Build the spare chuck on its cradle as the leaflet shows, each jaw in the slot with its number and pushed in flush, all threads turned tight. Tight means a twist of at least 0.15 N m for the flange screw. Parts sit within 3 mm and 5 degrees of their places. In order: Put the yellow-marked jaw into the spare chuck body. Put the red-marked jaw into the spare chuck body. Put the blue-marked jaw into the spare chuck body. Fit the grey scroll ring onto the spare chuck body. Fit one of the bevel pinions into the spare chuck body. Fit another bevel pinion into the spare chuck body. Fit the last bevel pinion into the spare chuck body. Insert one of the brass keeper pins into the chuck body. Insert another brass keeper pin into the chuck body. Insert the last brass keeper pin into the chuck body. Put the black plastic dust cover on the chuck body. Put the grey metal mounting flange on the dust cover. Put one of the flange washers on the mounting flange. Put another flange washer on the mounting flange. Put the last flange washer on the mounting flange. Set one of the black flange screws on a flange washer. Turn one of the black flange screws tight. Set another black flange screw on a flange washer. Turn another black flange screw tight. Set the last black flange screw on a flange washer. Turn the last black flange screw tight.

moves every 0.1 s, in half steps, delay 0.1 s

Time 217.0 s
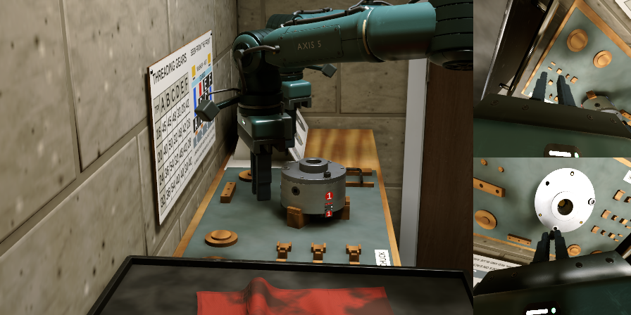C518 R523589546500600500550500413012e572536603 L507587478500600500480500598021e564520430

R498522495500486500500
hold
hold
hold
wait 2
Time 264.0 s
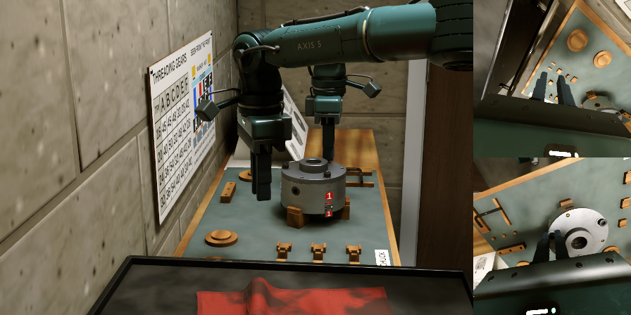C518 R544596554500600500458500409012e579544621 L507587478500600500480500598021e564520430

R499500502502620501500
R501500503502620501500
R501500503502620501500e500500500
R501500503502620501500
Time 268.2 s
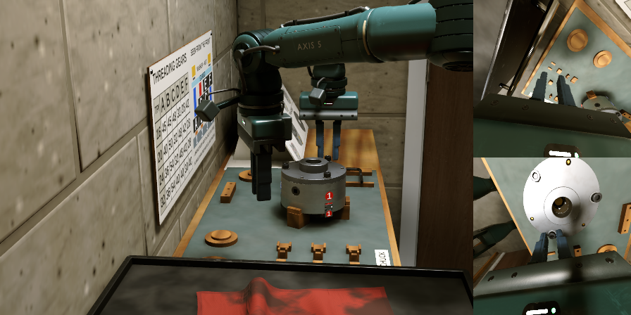C518 R544596554500600500400500493018e579544621 L507587478500600500480500598021e564520430

R500500500501382498500
R500500500501380498500
R500502500499380497500e501492503
R500500500498382499500
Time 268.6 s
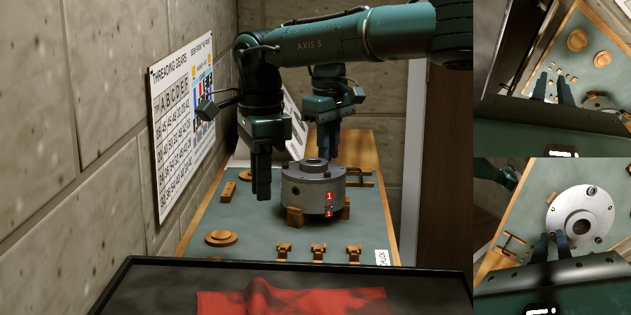C518 R544596554500600501443501418018e579543621 L507587478500600500480500598021e564520430

R500498500498380499500
R500498500500380500500
R500500500500390500482
R501500498500432500500
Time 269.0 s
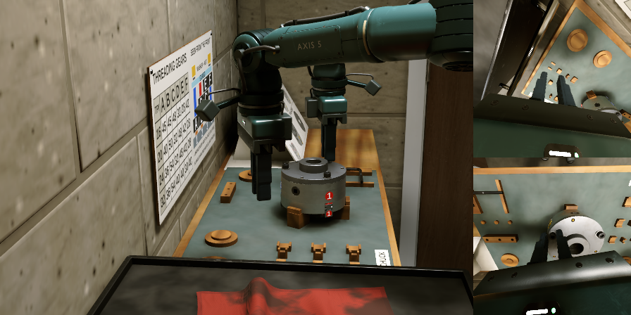C518 R544596554500600500528500404017e579543621 L507587478500600500480500598021e564520430

R500500500500476500500
hold
R500502500500508500500
R500502500500550500500e500496500
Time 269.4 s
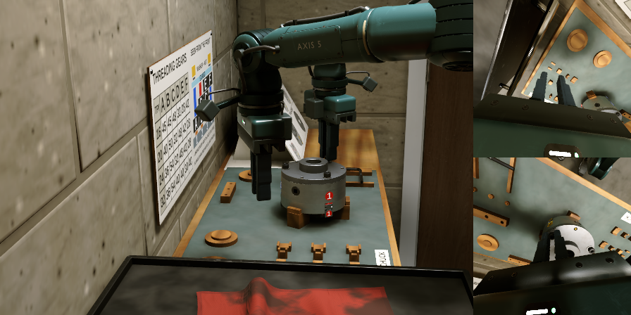C518 R544596554500600500547500411011e579543621 L507587478500600500480500598021e564520430

R500502500500594500500
R500502500500616500500
R500502500502620501500e501500503
R499502502502618501500
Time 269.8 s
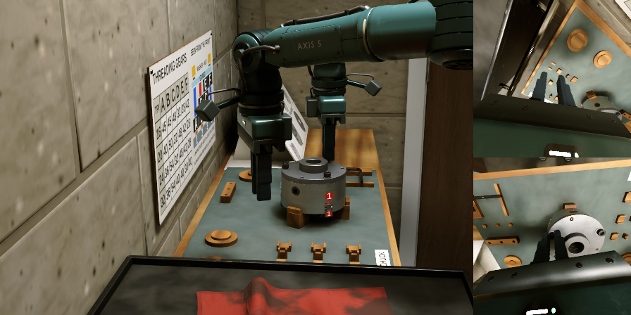C518 R544596554500600500479500402011e579543621 L507587478500600500480500598021e564520430

R499502502502620501500
R501502503502620501500
R501502503502620501500e500498500
R501502503502620501500
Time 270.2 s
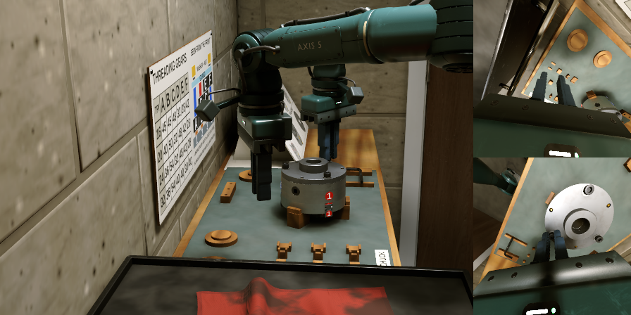C518 R544596554500600500411500455011e579544621 L507587478500600500480500598021e564520430

R501502503502620501500
R501502503502620501500
R501502503500620500500
R503502504500620500500e500500500
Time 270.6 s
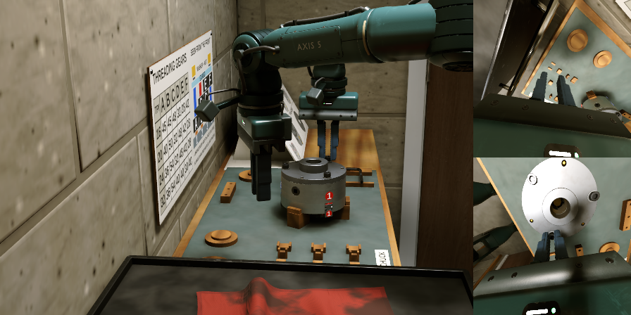C518 R544596554500600500410500543011e579545621 L507587478500600500480500598021e564520430

R503502504502618501500
R503502504502620501500
R503502504502620501500
R503502504500618500500e500500500
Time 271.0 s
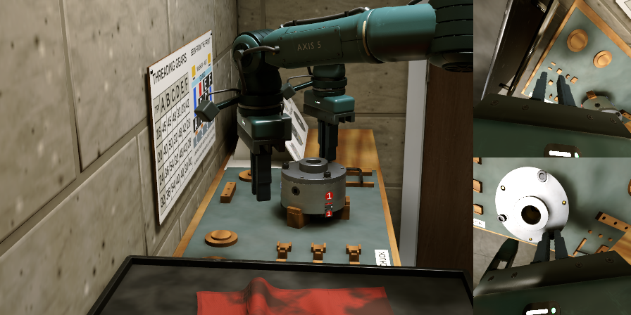C518 R544596554500600500477500597011e579546621 L507587478500600500480500598021e564520430

R504502502500618500500
R504502502500620500500
R504502502500620500500
R502502501500620500500
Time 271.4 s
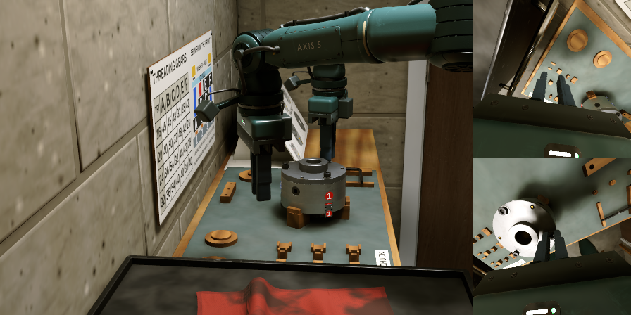C518 R544596554500600500562500578011e579546621 L507587478500600500480500598021e564520430

R502502501502618501500e500500500
R502502501502618501500
R502502501500610500510
R502502501500570500508
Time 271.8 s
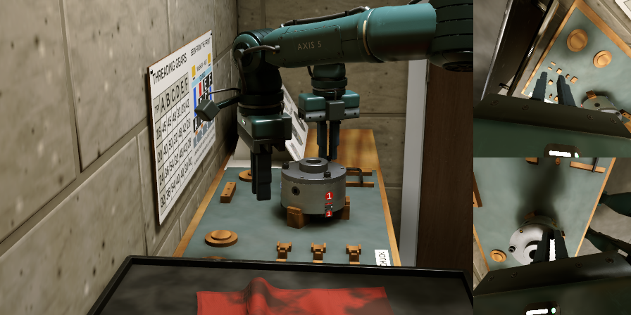C518 R544596554500600500600500492012e579547621 L507587478500600500480500598021e564520430

R499502502500526500500
hold
R500500500
hold
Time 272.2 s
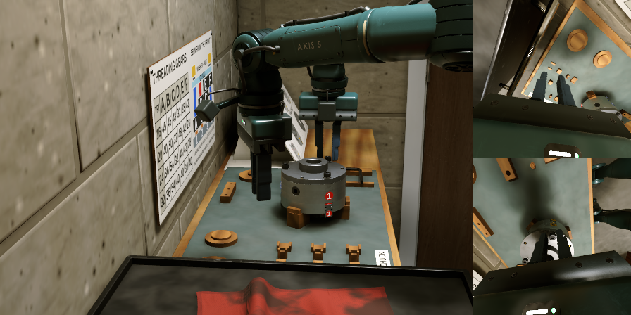C518 R544597554500600500598500480019e579548621 L507587478500600500480500598021e564520430

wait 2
R500500500500450500500
R500500500500400500500e498488499
R500500500501382498500
R500498500501380498500
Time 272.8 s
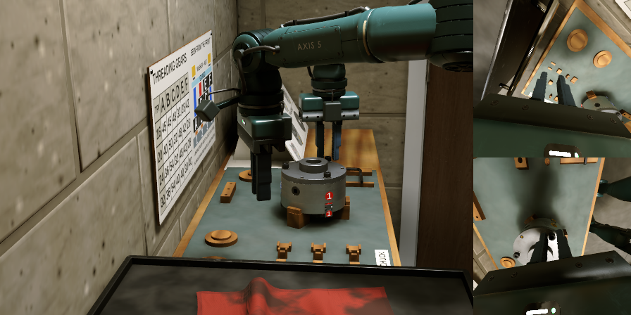C518 R544597554500600500596500528019e579546621 L507587478500600500480500598021e564520430

R501500498498380499500
R500500500498380499500
R500500500500382500500e501492503
R500500500500380500500
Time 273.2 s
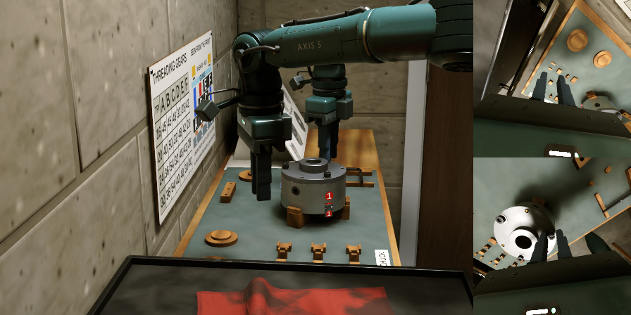C518 R544597554500600500538500592019e579546621 L507587478500600500480500598021e564520430

R500500500501380498500
R500500500501380498500
R501500498501382498500e497492496
R501500498498382499500
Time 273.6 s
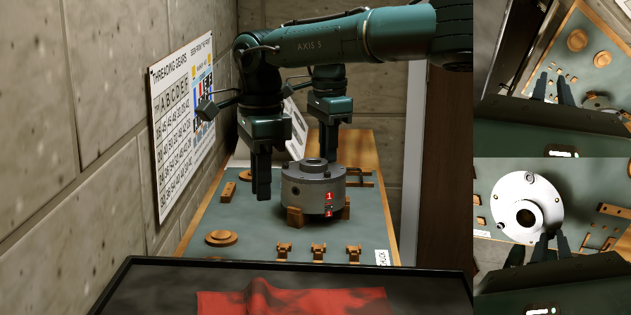C518 R544597554500600500451500587019e579545621 L507587478500600500480500598021e564520430

R500500500498380499500
R499500502501380498500e500496500
R500500500501382498500
R501500498500380500500
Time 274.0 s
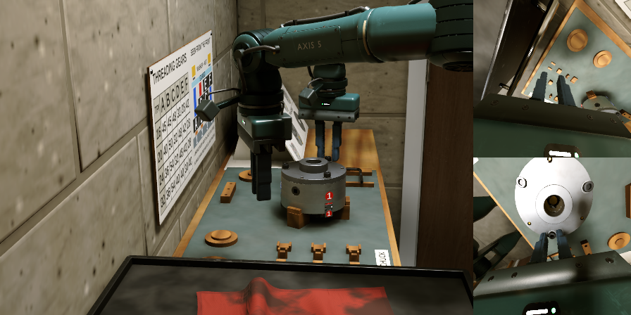C518 R544596554500600500401500516019e579544621 L507587478500600500480500598021e564520430

R500502500500382500500e501492503
R500500500498382499500
R500498500499380497500
R500498500500380500500
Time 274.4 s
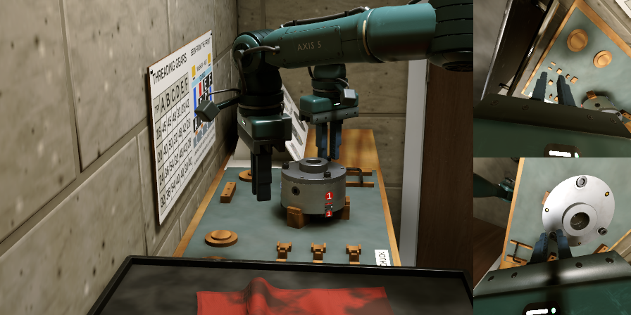C518 R544597554500600500434500425019e579543621 L507587478500600500480500598021e564520430

R498500499500382500500
R500500500500382500500e500496500
R500500500500380500500
R500500500498386499482
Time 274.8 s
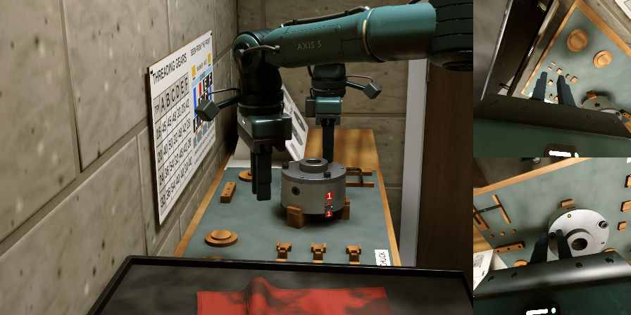C518 R544596554500600500507500400019e579543621 L507587478500600500480500598021e564520430

R500502500501432498500
R500500500500476500500
R500500500500496500500
R500500500500508500500
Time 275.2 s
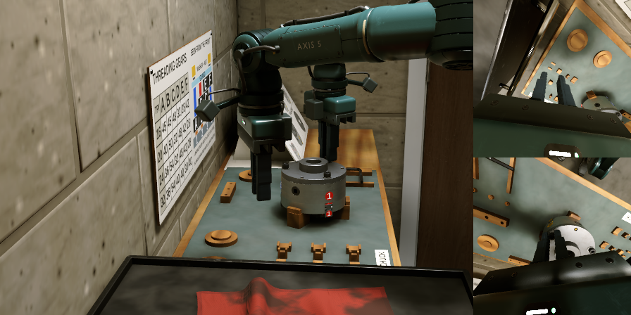C518 R544597554500600500547500412012e579543621 L507587478500600500480500598021e564520430

R500502500500550500500e501494503
R500502500500596500500
R500502500502616501500
R500502500502618501500
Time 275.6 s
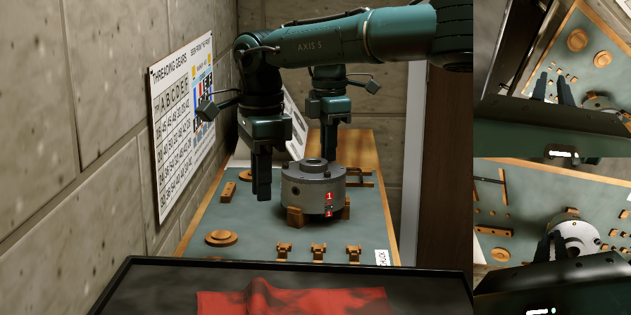C518 R544596554500600500501500400011e579543621 L507587478500600500480500598021e564520430

R499502502502618501500e500498500
R499502502500620500500
R499502502502620501500
R501502503502618501500
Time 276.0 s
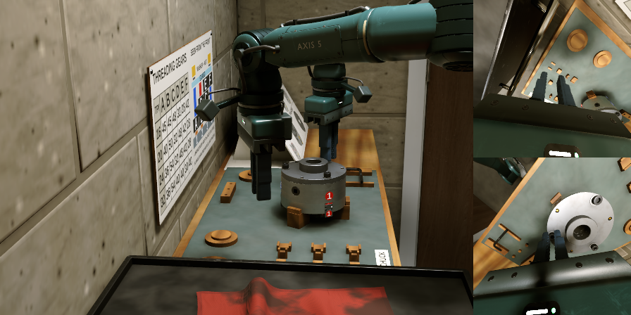C518 R544596554500600500423500437011e579544621 L507587478500600500480500598021e564520430

R501502503502620501500
R501502503502620501500e500500500
R501502503502620501500
R501502503500620500500
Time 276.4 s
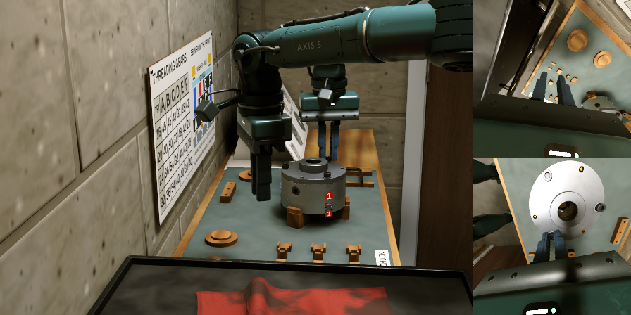C518 R544596553500600500402500521011e579544621 L507587478500600500480500598021e564520430

R503502504500620500500e500502500
R503502504502620501500
R503502504502618501500
R503502504500618500500
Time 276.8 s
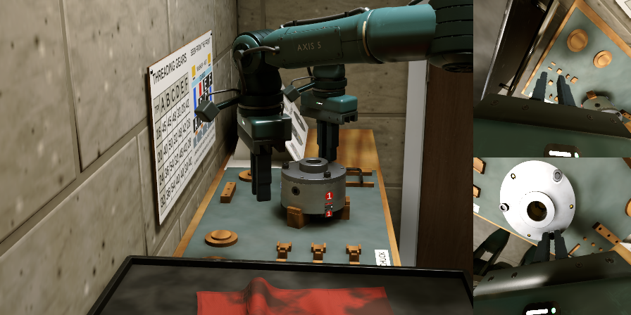C518 R544596554500600500456500590011e579545621 L507587478500600500480500598021e564520430

R503502504500620500500e499502497
R504502502500620500500
R504502502500618500500
R504502502500618500500
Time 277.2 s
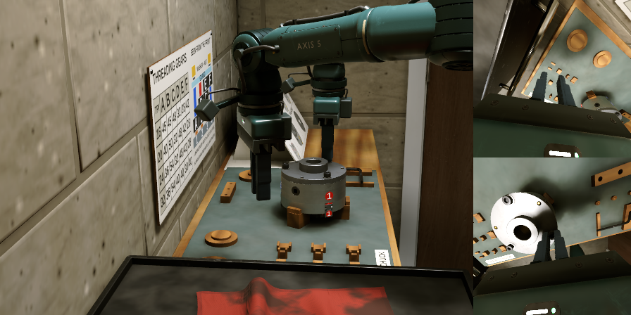C518 R544597554499600500543501590011e579546621 L507587478500600500480500598021e564520430

R502502501500618500500e500502500
R502502501500618500500
R502502501502620501500
R502502501502612501510
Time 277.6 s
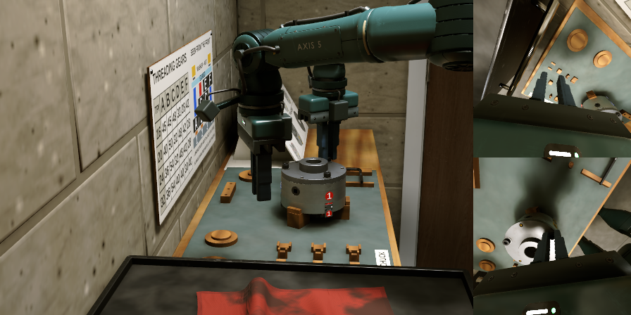C518 R544597554500600500597500523011e579548621 L507587478500600500480500598021e564520430

R502502501500570500508e500500500
hold
hold
hold
